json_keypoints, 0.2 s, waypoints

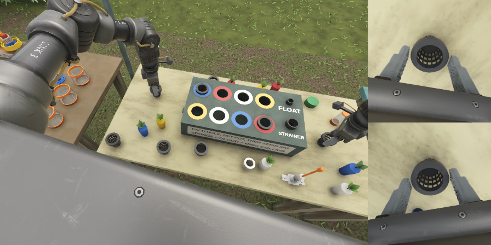R 581 -463 52, 0 0 -100, 88 -47 0, 62. L 607 327 53, 0 0 -100, -88 -47 0, 63. Base. Camera 114 20 717, 46 15 -87, 31 -95 0
{"right": {"points": [581.1, -462.8, 172.1, 544.7, -443.2, 52.2, 617.0, -482.0, 51.9]}, "left": {"points": [607.2, 326.9, 172.9, 570.2, 307.2, 53.0, 643.1, 346.4, 52.7]}, "base": [0.0, 0.0, 0.000]}

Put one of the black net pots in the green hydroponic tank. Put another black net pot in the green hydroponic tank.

{"right": {"points": [580.8, -462.2, 169.2, 544.7, -442.7, 49.2, 616.9, -481.5, 49.2]}, "left": {"points": [606.9, 325.9, 169.0, 570.2, 306.2, 49.1, 643.1, 345.5, 48.9]}}
